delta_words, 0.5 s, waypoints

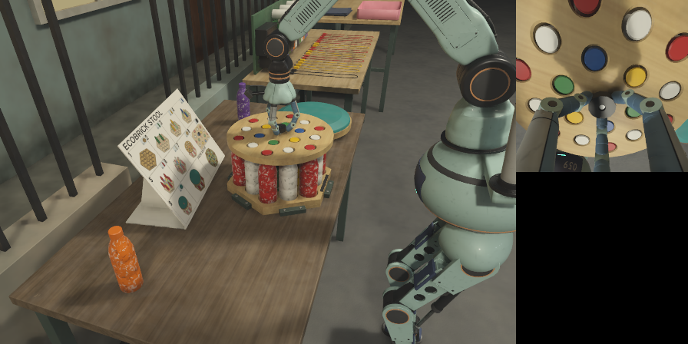R 48 516 1064, 0 100 1, 45 -1 89, 33, tips 0 -24 147, 21 12 146, -22 12 147. Base. Camera 724, -2 54 84, 100 4 0

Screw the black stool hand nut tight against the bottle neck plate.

R left 1 up 1 cw 56 close 14t500514494i485491493m515487492 B500500500
